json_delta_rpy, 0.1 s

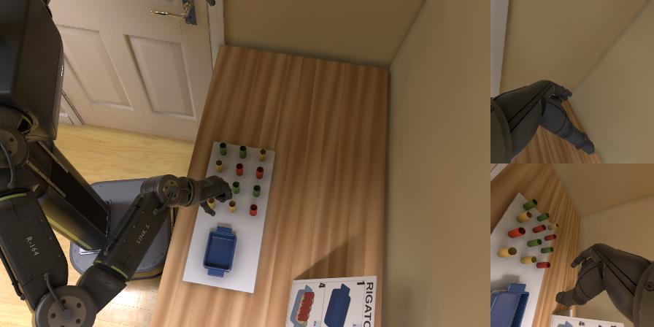R 466 -226 199, 35 -32 -88, 71 71 2, 35, tips 13 7 104, 13 71 105, 5 37 63, -8 34 55, -18 32 50. L 506 135 530, 74 -57 -34, -54 -82 19, 81, tips 13 10 103, 18 -89 104, 3 -89 105, -11 -90 102, -24 -88 86. Camera 476 -567 1165, 6 42 -91, 100 -9 2

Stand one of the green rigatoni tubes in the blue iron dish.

{"right": {"position": {"x": 7.2, "y": 16.2, "z": -14.1}, "rotation": {"roll": 0.0, "pitch": -0.1, "yaw": 0.1}, "grip": 0.15, "thumb": {"thumb_x": 0.0, "thumb_y": 1.7, "thumb_z": 0.0}, "index": {"index_x": 0.0, "index_y": -1.0, "index_z": 0.0}}}
